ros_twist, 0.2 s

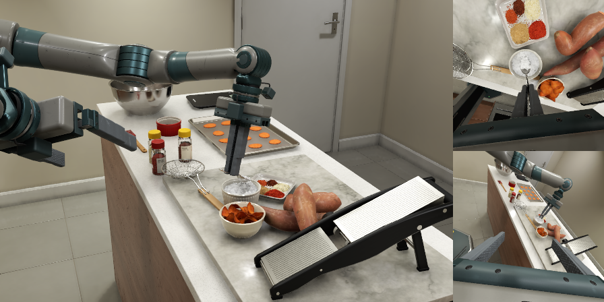R 677 -56 1234, 2 81 -58, 94 18 30, 128. L 764 334 1049, -6 -31 -95, 98 -21 0, 6. Camera 1184 -676 1558, -36 85 -39, 92 40 0

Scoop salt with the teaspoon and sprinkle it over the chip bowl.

right_twist: {linear: {x: 0.000, y: 0.000, z: 0.000}, angular: {x: 0.00, y: 0.00, z: 0.00}}
right_gripper: {position: 0.128}
left_twist: {linear: {x: -0.008, y: -0.025, z: -0.025}, angular: {x: 0.54, y: -0.12, z: 0.00}}
left_gripper: {position: 0.000}
